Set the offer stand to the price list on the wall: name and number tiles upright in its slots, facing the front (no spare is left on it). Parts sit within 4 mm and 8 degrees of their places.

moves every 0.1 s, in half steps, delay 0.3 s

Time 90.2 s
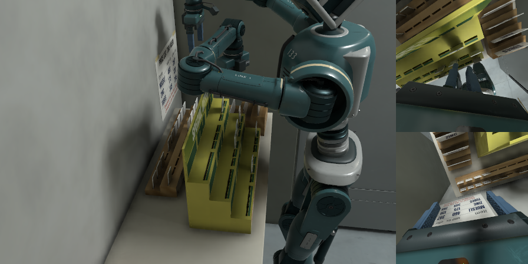C533 R493642618500600500473500404110e562604645 L521655556500600501567500574020e494608486

L381492476501428502500e498490463
L391532475499428502500
L414564475498430501500
L431588476500428500500
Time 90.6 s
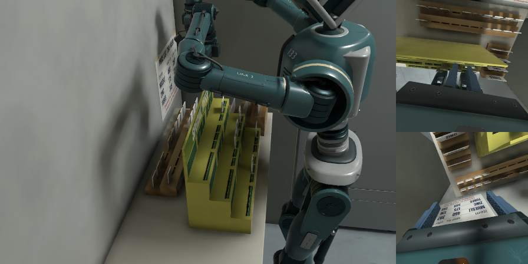C533 R493642618500600500473500404110e562604645 L497645551500600500517500599020e494603477

L438598474501428502500
L445604474499428502500e494544479
L447608474499428502500e496544485
L449608473501428502500e496550487
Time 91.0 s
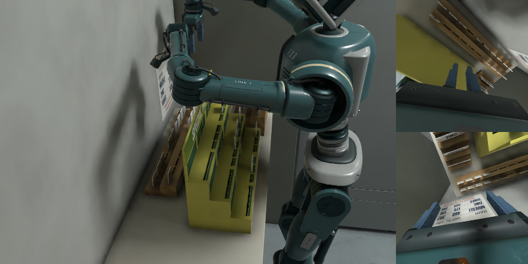C533 R493642618500600500473500404110e562604645 L480662546501600500463500593020e492612472

L449608473501428502500e498548492
L451606475501428502500
L455600480500432500500
L465584485500448500500
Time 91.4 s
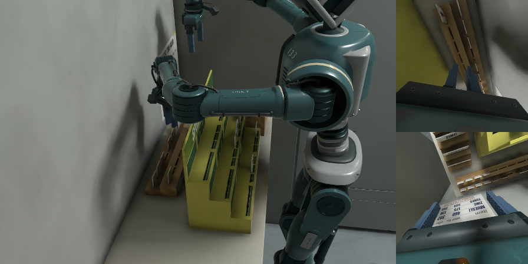C533 R493642618500600500473500404110e562604645 L468686540500600500419500559020e491622469

L479564493501466502500
L491540496501482502500
L498518499
L498504501
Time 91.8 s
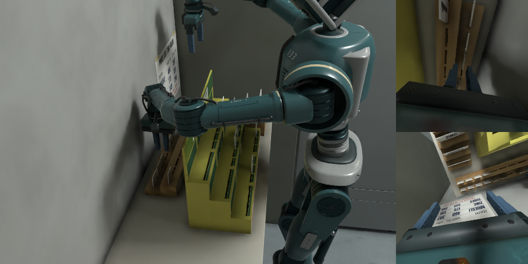C533 R493642618500600500473500404110e562604645 L461705537501600500402500522020e491633471

L498500501500500500500
L500500500
hold
hold
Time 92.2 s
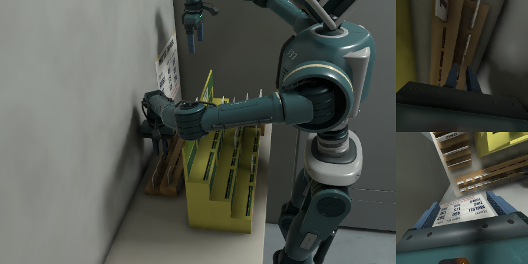C533 R493642618500600500473500404110e562604645 L460708537500600500402500519020e492634471

L501510502
L501520504502500501500
L501522502
L499516498
L500510500
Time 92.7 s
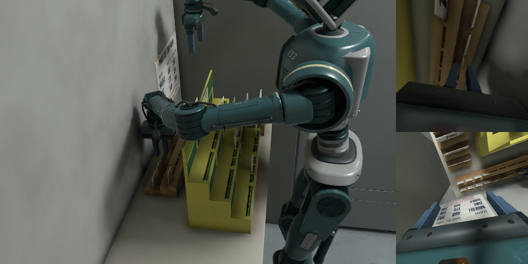C533 R493642618500600500473500404110e562604645 L460710537500600501402500519020e492635472

L500504500500502500480
L500502500
L500500500500500500500
L500500500
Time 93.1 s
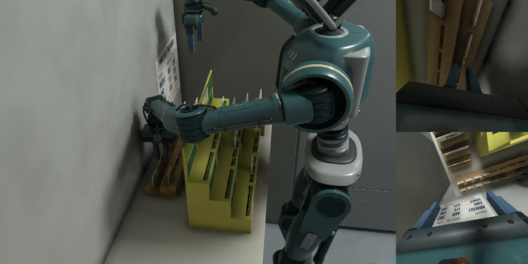C533 R493642618500600500473500404110e562604645 L460712537500600501402500519018e492637472

hold
L500500500
L500498500
L500484500
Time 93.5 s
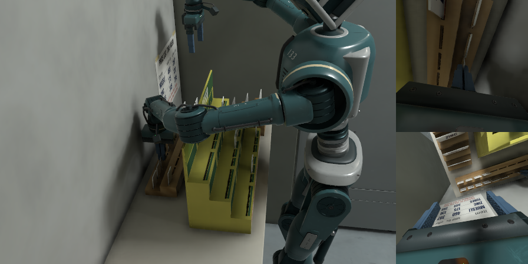C533 R493642618500600500473500404110e562604645 L460712537500600501402500519002e492637472

L502464499500502500500e496474493
L509438502500512500500e496460485
L518416503499528498500e496454480
L527398500499546498500e496448478
L535386498500560500500e497442476
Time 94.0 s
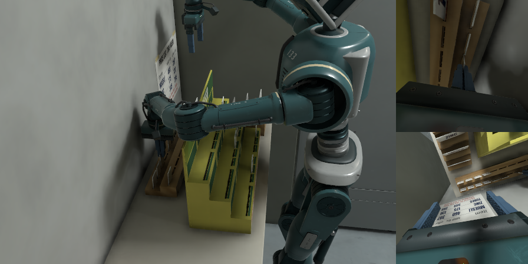C533 R493642618500600500473500404110e562604645 L461705537500600501403499523002e491632470

L539380497498568501500e502440477
L539378499498570499500e504440484
L541380497498568499500e505442490
L541378497499568498500e507444490
